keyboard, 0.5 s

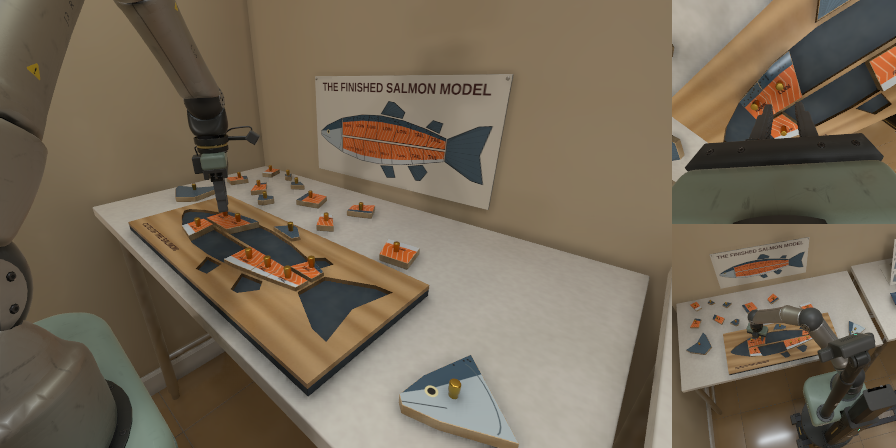R -265 269 715, 1 100 0, 27 0 -96, 32. Base. Camera 1172, -1 42 91, 100 2 0

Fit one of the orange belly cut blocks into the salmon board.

> d127 r1 w24 e1
